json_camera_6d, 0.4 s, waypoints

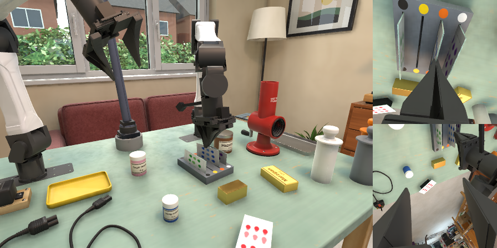R -150 -135 505, 55 81 22, 67 -57 47, 75. L 58 60 616, 11 98 17, 82 -18 55, 0. Camera 1072, -1 -96 -29
{"right": {"position": [-0.150, -0.135, 0.505], "rotation": [-0.508, 0.116, 0.853, 0.666, -0.575, 0.475], "gripper": 0.075}, "left": {"position": [0.058, 0.060, 0.616], "rotation": [-0.566, -0.080, 0.820, 0.817, -0.184, 0.546], "gripper": 0.000}}

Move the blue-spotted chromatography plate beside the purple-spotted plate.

{"right": {"position": [-0.150, -0.135, 0.504], "rotation": [-0.508, 0.115, 0.854, 0.667, -0.575, 0.475], "gripper": 0.075}, "left": {"position": [0.060, 0.071, 0.616], "rotation": [-0.571, -0.148, 0.807, 0.818, -0.180, 0.546], "gripper": 0.000}}
